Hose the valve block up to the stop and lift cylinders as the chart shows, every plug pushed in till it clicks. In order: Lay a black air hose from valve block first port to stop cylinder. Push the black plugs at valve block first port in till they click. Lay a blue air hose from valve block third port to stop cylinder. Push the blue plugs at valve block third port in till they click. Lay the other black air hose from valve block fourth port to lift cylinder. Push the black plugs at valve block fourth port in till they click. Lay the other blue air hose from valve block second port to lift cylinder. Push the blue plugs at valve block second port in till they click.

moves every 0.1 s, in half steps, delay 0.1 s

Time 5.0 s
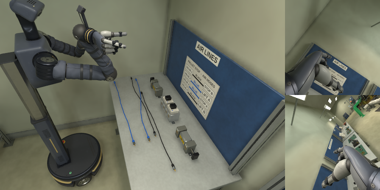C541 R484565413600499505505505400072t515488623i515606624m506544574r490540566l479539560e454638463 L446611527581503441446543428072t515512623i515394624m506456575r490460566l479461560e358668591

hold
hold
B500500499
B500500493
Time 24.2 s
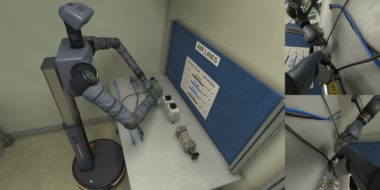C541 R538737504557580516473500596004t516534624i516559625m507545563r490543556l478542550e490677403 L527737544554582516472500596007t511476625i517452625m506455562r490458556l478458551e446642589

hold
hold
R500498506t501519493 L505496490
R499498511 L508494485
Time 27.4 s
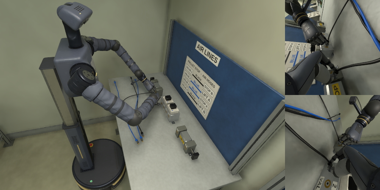C541 R540736505554582519467500594003t516534624i517558625m506545563r490543556l478542550e495672405 L531736542555581522461501592006t511475625i517453624m506455562r490457556l478458551e446646587

hold
R517500501
R511498501
R513500499
R517502501
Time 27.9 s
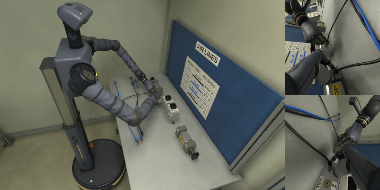C541 R540736505555581519467500594003t516533624i517558625m506545563r490543556l478542550e495672405 L531736542554581522461501592006t511475625i517453624m506455562r490457556l478458551e446646587

R520502501
R521500502
R523500501
hold
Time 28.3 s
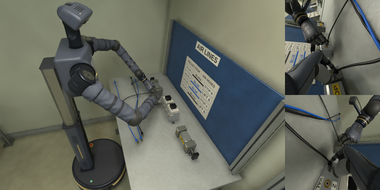C541 R540736505555582519467500594003t516533624i517558625m506545563r490543556l478542550e495672405 L531736542555581522461501592006t511475625i517453624m506455562r490457556l478458551e446646587

hold
R516500499
R513500499
hold
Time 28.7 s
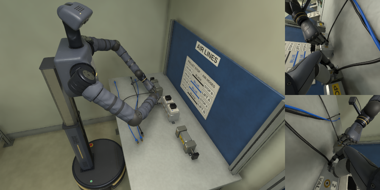C541 R540736505555581519467500594003t516533624i517558625m506545563r490543556l478542550e495672405 L531736542554581522461501592006t511475625i517453624m506455562r490457556l478458551e446646587

R518502499
R523502501
R524500503
hold
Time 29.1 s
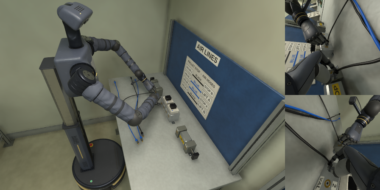C541 R540736505554582519467500594003t517533624i517558625m506545563r490543556l478542550e495672405 L531736542555581522461501592006t511475625i517453624m506455562r490457556l478458551e446646587

hold
hold
R510502499
R497500500
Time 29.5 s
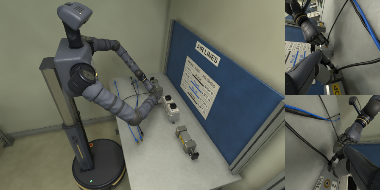C541 R540736505555581519467500594003t516533624i517558625m506545563r490543556l478542550e495672405 L531736542555581522461501592006t511475625i517453624m506455562r490457556l478458551e446646587

R493502498 L514502506
R490502498t503532485i505472486
hold
hold
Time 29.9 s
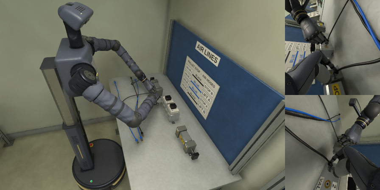C541 R538736505556581519467500595003t515534624i516558625m506545563r490543556l478542550e494674403 L531736542554581522461501592006t512475625i517453624m506455562r490457556l478458551e446646587

hold
hold
R501502501
hold
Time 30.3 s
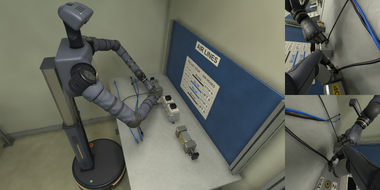C541 R538736505556581519467500595003t515534624i517559625m506545563r490543556l478542550e494674403 L531736542554581522461501592006t512475625i517453624m506455562r490457556l478458551e446646587

hold
hold
R507506499
R510510496
R509508498
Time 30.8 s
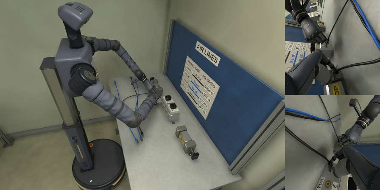C541 R539736504555581519467500595003t515534624i517559625m506545563r490543556l478542550e494673403 L531736542554581522461501592006t512475625i517453624m506455562r490457556l478458551e446646587

R508504500t506531486
R510504505501504499500
R511504506502508496500
R508506506500512494500
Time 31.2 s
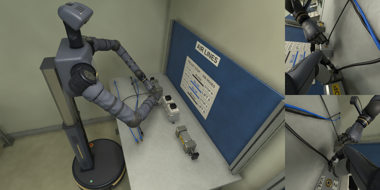C541 R540737505557580518470500595003t516534624i517559625m506545563r490543556l478542550e493675404 L531736542554581522461501592006t512475625i517453624m506455562r490457556l478458551e446646587

R508504506500512494500
hold
R507502502501502499500
hold
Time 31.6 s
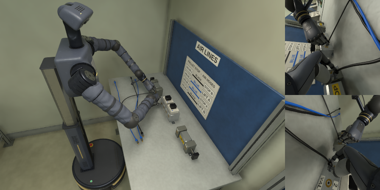C541 R541737505560578515475500597003t516534624i517559625m506545563r490543556l478542550e490678405 L531736542554581522461501592006t512475625i517453624m506455562r490457556l478458551e446646587

hold
hold
R507500502
R507498502
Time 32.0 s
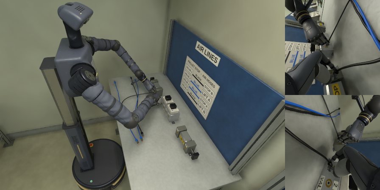C541 R541737505560578515475500597003t516534624i517559625m506545563r490543556l478542550e490678405 L531736542554581522461501592006t512475625i517453624m506455562r490457556l478458551e446646587

R510498502
R513500502
R515500502
R515500502
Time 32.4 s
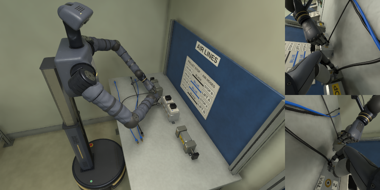C541 R541737506560579515475500597003t517534624i517559625m506545563r490543556l478542550e490677405 L531736542555581522461501592006t511475625i517453624m506455562r490457556l478458551e446646587

hold
hold
R508502500
R506500500
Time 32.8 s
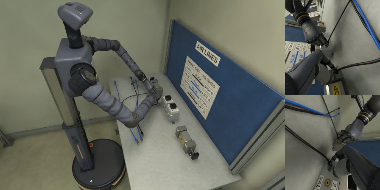C541 R542737506560578515475500597003t517534624i517559625m506545563r490543556l478542550e491677406 L531736542554581522461501592006t511475625i517453624m506455562r490457556l478458551e446646587

R508500500
R511502501
R514502501
R515500502
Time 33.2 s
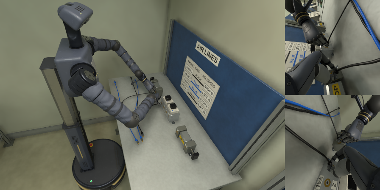C541 R542737506560579515475500597003t517534624i517559625m506545563r490543556l478542550e491677406 L531736542555581522461501592006t511475625i517453624m506455562r490457556l478458551e446646587

L514502506
R514502501
hold
hold
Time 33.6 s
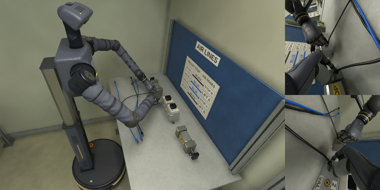C541 R542736506560579516475500597003t518534624i517558625m506545563r490543556l478542550e491677406 L531736542555581522461501592006t511475625i517453624m506455562r490457556l478458551e446646587

R508502500t501517494i502485494 L508502503t503480495i503516492
R503500500t499500500i500499500 L504500502t499500500i500501500
R500500500t500499500i500501500 L501500501500502500500t500501500i500499500
R497502500499500501500t500498500i499502500 L496500501500504500500t500502500i499498501
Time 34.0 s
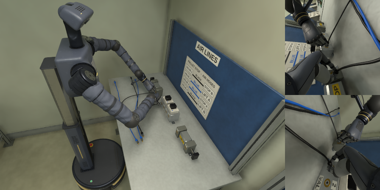C541 R542736506560578515475500597006t518532625i517560625m506545563r490543556l478542550e490677406 L531736542555581522462501592009t511478625i517451625m506455562r490457556l478458551e446646587

R493502498t500498500i499503500 L493502504500504500500t501503500i500497501
R492502497i500502500 L490504504500504500500t502505499i499489500m500501503r500501502l500501501
R492504497501498501500i500501500 L488506505500506503500t503501500i498482500m500501507r500500504l501503503
R492506497500498503500t497502500i499500500m500498512r500497510l501497509 L487506504498510504500t502494500i498487499m500501508r500501504l501502505
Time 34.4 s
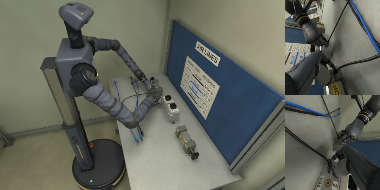C541 R540737506559579516475500597009t518530625i516563625m506545563r490543556l478542550e490677405 L530737542555581520465500594018t513481625i516441625m506456566r490458558l478460552e445646588

R490506495498498504500t498507499i500495499m500498511 L487504504498512504500t502490500i499496500r500503504
R486506494500496506500t499513497i501489497m500499505r500499505l501499504 L483504505500512503500i500504500m500500505r500502507l500500506
Rt502519493i503482493m500500497r500501497l500501498 L488502505t501492499i500504500
R497500500500500500500t502518493i503483493r500500497l501500497 Lt500494500i500505500
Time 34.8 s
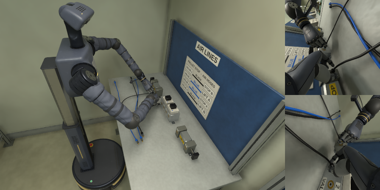C541 R538738505557581516473500596000t516537623i517556624m507543571r490541563l479540557e490677404 L527738543555582516472500596009t515471624i515438625m506457573r490460565l479461559e446643589

Rt500508497i501492497m500500497r500500497l501501498 Li500505500
R500500500i500493498m500500497r500500497l501501498 Lt500496500i501505500
Rm500500497l500500498 L501500499t500495500i500505500
R503500500m500500497r500501497l500500498 L503500500t500495500i500505500
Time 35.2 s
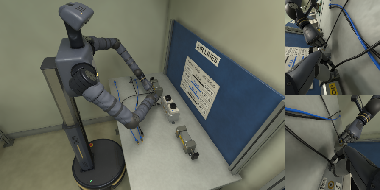C541 R538738505557581516473500596000t516537623i516556624m507543567r490541559l479540554e490677404 L527738543555582516472500596000t515465625i516443626m506457574r490460566l479461560e446643588

R506498500 L504500502t500495500i500503500
R510498502t501511497i502491497m500501498r500501498l500501498 L508500503t500493498i501508498r500500499
R513498502t501514496i502488496m500501498r500501498 L513500505t502481493i504519492m500500498r500500497l500500498
R518498502t501516494i502486494l500501499 L518498508t503472487i506529486m500500497l501500497
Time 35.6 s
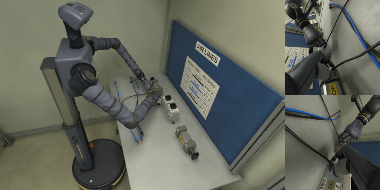C541 R538738505557581516473500596000t516537623i517555624m507544564r490542557l478541552e491677404 L527737543555582516472500596000t517463625i519446626m506457573r490460565l478461559e447643588

R524500503t501520492i503482492m500501499 L522500510t502470487i503529485m500500497r500500497
R528498504t502522491i504480491 L525500510t500472487m500500497r500500497l501499497
R531498504t502525489i504478489 L532496514501500499500m500500497r500500497
R534498504 L536496516m500500497r500500497l500500498
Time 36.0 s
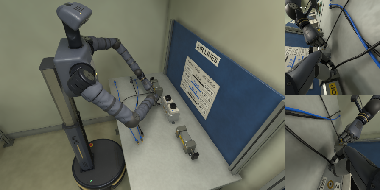C541 R539738505556581516473500596000t517538623i516555624m507545563r490543556l478542551e492676405 L527738544554583515472500596000t516461624i518446626m506456569r490460561l479460555e448642587

R534500504 L538498514m500500497r500500497l500500498
R531502504 Lm500500497l500500498
Lm500500497r500499497l500499498
hold
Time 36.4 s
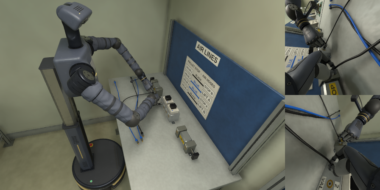C541 R540738505556581516473500596000t517538623i517555624m507545563r490543556l478542551e492675406 L528738544554583515473500596000t516461624i518446626m506456565r490459558l479460553e449642587

Lm500499498l500499498
Lr499499499
hold
hold
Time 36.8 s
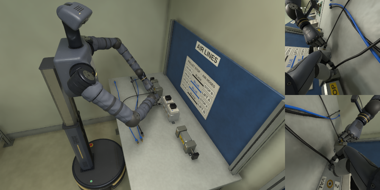C541 R540738505556581516473500596000t517538623i517555624m507545563r490543556l478542551e492675406 L529737544554583515473500596000t516461624i518446626m506455563r490458556l478459551e450641586

Lr500498499l500499500
hold
hold
hold
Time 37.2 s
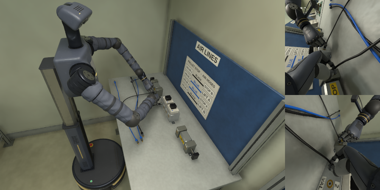C541 R540738505556581516473500596000t517538623i517555624m507545563r490543556l478542551e492675406 L529737544554583515473500596000t516461624i518446626m506455563r490457556l478458551e450641586

hold
R515500502 L517500509
R507500502t501524489 L505500506
R504502502t500516493i502485493m500500502r500499502l500499501 L500502503t501481492i502519491m500500502r500501502l500501501
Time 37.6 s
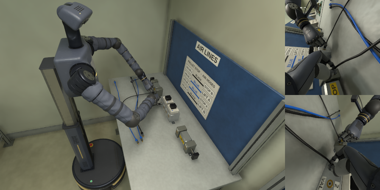C541 R540738505557581516473500596000t517538623i517555624m507545563r490543556l478542551e492676405 L528737544554583515472500596000t516461624i517447626m506455563r490457556l478458551e448642587

R501500501t499502499i500500499m500499504r500499503l501498505 L497502500t500498498i500502498m500500506r500502505l501502505
R499500499t499491501i499510501m500497508r500498508 L494502500t498510500i497489500r500504507
R496498498t498489501i498511502m499499508r500499505l501499506 L490502498t498512500i496487499m500500506r500502507
R494496500t498489501i498511502 L489496497t499512501i497488500m500500502l500500502
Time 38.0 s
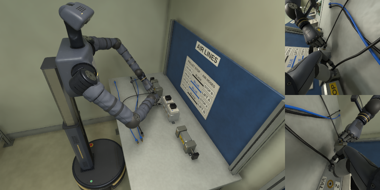C541 R539738505557581516473500596006t516531624i516563625m507543571r490540563l479539557e491677404 L528738544555582516472500596007t515468624i516438625m506456570r490460563l479460556e447642588

R492492497t499496501i499504501m500501503r500500502l500500502 L490490498t500505500i499495500m500500502r500499503
R485478492500506500500m500500502l500500502 L486478499500494500500t500501500i500500501m500500502r500500502l500500502
R478466485501514501500i500499500r500500502l500500501 L479464503500484500500t500499500i500501500
R470458470501524501500r500500502 L470456514500474500500m500500502
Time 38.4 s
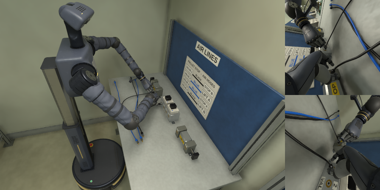C541 R536734503557581514478499597013t515527625i515567626m506543574r490540565l479539560e488679401 L524733544554582519467500594014t515473624i515433626m506456573r490460566l478460558e443640591

R465458453500534500500 L465456527500468500500i500501500l500500501
R467466443500538500500 L463466537501464499500m500501501
R472476442500538500500 L467476541501462499500l500501501e442506520
R474484439499538501500 L468484545500462500500
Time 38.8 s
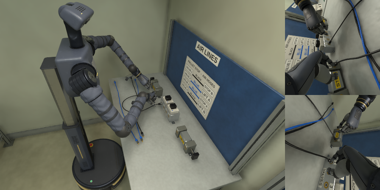C541 R529726492558581499503499600013t515527625i515567626m506543574r490540566l479539560e476686393 L516726552547582533444500583013t515473624i515434626m507457574r490460566l478460559e430640597

R474490439500538503500 L472488547500462500500l501501501
R475494437501538501500 L472494550501462499500
R473496435500538500500 L471496551501462499500
R475498437499536501500e451512479 L472498553501464499500
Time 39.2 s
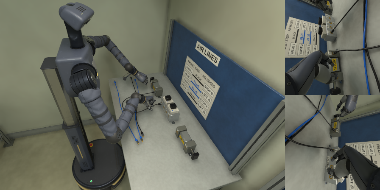C541 R524724477555582484531498595013t515527625i515567626m506543574r490540566l479539560e463691388 L510724563536582545423500563012t515473624i515434626m507457574r490460566l479461560e420641599

R475502437499536501500e453510481 L473500554500464500500
R478504434499538501500e451510482 L475502555500462500500
R478504434499538501500 L475502555503462500500
R478504434499536501500 L475504555503462500500
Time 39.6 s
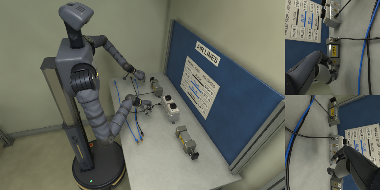C541 R519725463547583470556498583013t515527625i515567626m506543574r490540566l479539560e453693383 L504724575523582553408500540012t515473624i515434626m507457574r490460566l479461560e415641600

R476506432499536501500 L473506557500462500500
R478508431500538500500 L473506557500464500500
R478510431500538500500 L472508558503464500500
R476512430500536503500 L472512561503462500500e496498501
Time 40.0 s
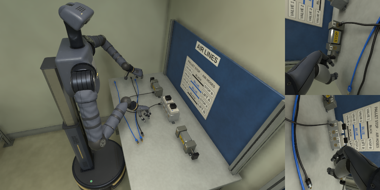C541 R513726447537583458577498564013t515527625i515567626m506543574r490540566l479539560e442694380 L497726588508581558401500513012t515473624i515434626m507457574r490460566l479461560e413642600

R476516427500536503500 L472516561501462499500e503498500
R475524422499538501500 L472522564501462499500e499504499
R475530425499536501500 L470528562501466501500
R480528442500524500500 L474530548501476501500
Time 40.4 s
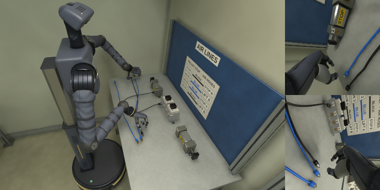C541 R507731431523584451591500541013t515527625i515567626m506543574r490540566l479539560e433692375 L490730602491581558401500485012t515473624i515434626m507457574r490460566l479461560e412642600

R486524464500512500500 L484524530500486500500
R494514484499506501500 L492514512500494500500
hold
L501500499
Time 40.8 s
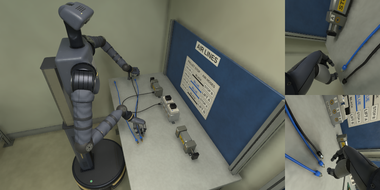C541 R505734426519584449594500535013t515527625i515567626m506543574r490540566l479539560e430691374 L488734606488581558402500479012t515473624i515434626m507457574r490460566l479461560e412644599

R500500500
hold
hold
R496520498 L501520499
R492540497499500499500 L503540500
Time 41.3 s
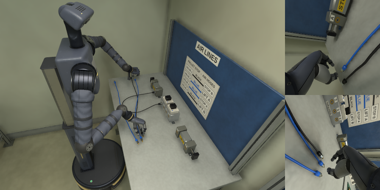C541 R505736426519584449593500536013t515527625i515567626m506543574r490540566l479539560e429691374 L488735605488581558402500479012t515473624i515434626m507457574r490460566l479461560e413645599

R492550497 L503550500
R496546498e499502501 L500546500
R497536500 L500534500
R499522499 L500522500
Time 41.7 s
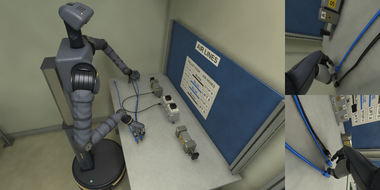C541 R504745425520583448593500535013t515527625i515567626m506543574r490540566l479539560e428692374 L489745606488581558402500479012t515473624i515434626m507457574r490460566l479461560e416650596

R499510499 L500510500
hold
hold
Rt501505500i501494500 Lt500496500i500505500
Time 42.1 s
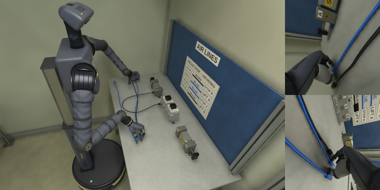C541 R504746425520583448593500536012t514528625i515567626m506543574r490540566l479539560e428692374 L489746606488581558402500479012t515473624i515434626m507457574r490460566l479461560e416651596

Rt501506500 Lt500495500i500506500
Rt501507500i501493500 Li501507500
Rt501506499i501492499 Lt500496500i501507500
Rt500502499i500495499 Lt500498500i501504499
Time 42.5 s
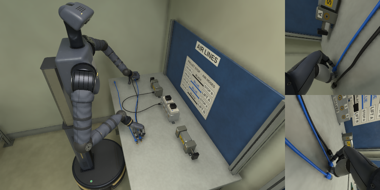C541 R504746425520583448593500536004t515533625i515562626m506543574r490540566l479539560e428692374 L489746606488581558402500479006t515469625i515439626m507457574r490460566l479461560e416651596

Rt501508497i502490497m500500499r500500499l500500499 Lt500493498i501509497r500500499l500500499
Rt502516495i503483494m500500497r500500497l500500497 Lt501486495i502515494m500500497r500500497l500500497
Rt502522492i504479491 Lt501489496i502511496l501500497
Rt502521493m500500497r500500497l501501497 Lt501491497i501509497m500500497r500500497
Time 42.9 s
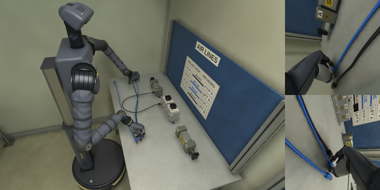C541 R504746425520583448593499536002t515534624i516560626m506543572r490540564l479539557e428692374 L489746606488581558402500479004t515468624i516441626m507457572r490460564l479461557e416651596

Rm500500497r500500497 Lm500500497r500500497l501499497
Ri503480492m500500497l501501498 Lm500500497r500500497
Rm500500497r500500497l500500498 Lm500500497r500500497l500500498
Lm500500497r500500497l500500498
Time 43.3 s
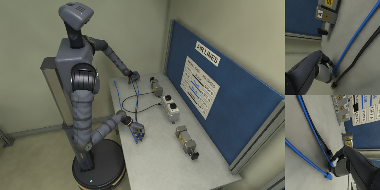C541 R504746425520583448593500536002t514534624i516560625m506544568r491540560l479540554e428692374 L489746606488581558402500479004t515468624i516441626m507456568r490460560l479460554e416651596

Rm500500497r500500497l500500498
R499500499 L499498499t501491498i501508497m500500497r500499498l500499498
R496492496t503521492m500500497r499501498l500501498 L489490494
R492482491t503518494i503483494 L476480489
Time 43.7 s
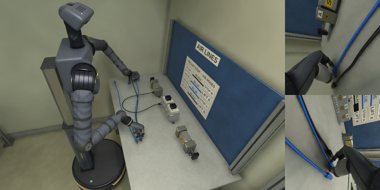C541 R503746425520583448593500536002t514534624i516560625m506544565r490540558l479541552e428692374 L488745605488581558402500479004t515468624i516441625m507456565r491460558l479460552e415650596

R485468487500502500500t502511497i502489497m500501498r500501499 L463470483500498500500m500499498r499499499l500499499
R480460481500504500500t502510497i501490497r500501499l500501499 L447462475e468466516
R473458473500504500500m500501499 L429458467500498500500t501490497i501509497r500499499
R468458467500504500500r500501499 L417456462500496500500t502488496i502511496r500499499
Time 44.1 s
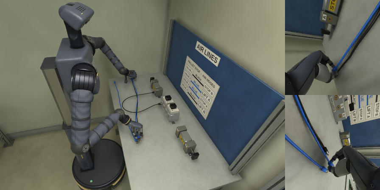C541 R499738421519584448594500534004t515534624i515561626m507545563r490542556l478542551e425689369 L477738600487581557402500478004t515467624i516442625m507455563r490459557l478459551e408644599

R462462464t501510497r500502499 L406464456t501487496i502513496
R461470463500504500500 L404470455500496500500t502485495i503515495r500498499
R461480463e478468464 L402480454t502484495i503517494
R462486464499504499500e479466462 L402486454501496501500t502482494i503518493
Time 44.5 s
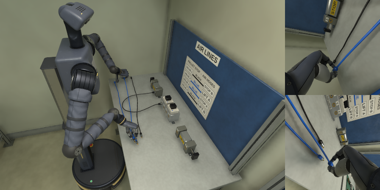C541 R491731413517584448595500531004t515534624i515561626m507545563r490543556l478542551e419682361 L456731590486581557403501476003t516467624i517442625m507455563r490457556l478459551e398637601

R462488464 L402488454501496501500
R462486464499502501500 L404486455
R462482467499498501500 L410482460500502500500
R467476476500492500500 L421476469500508500500
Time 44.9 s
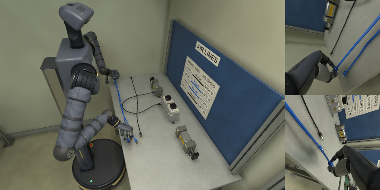C541 R482728406517583447595500531004t515534624i515560626m507545563r490543556l478542551e414673352 L436728581486581557403501475003t516467624i516443625m507455563r490457556l478459551e391634601

R492472491 L464474481
R522474504500496500500 L513476494500504503500
R560478521499490501500 L562478508500510503500t502484494i502515494
R588482537499482501500 L593482518500520500500t501490497i501509497
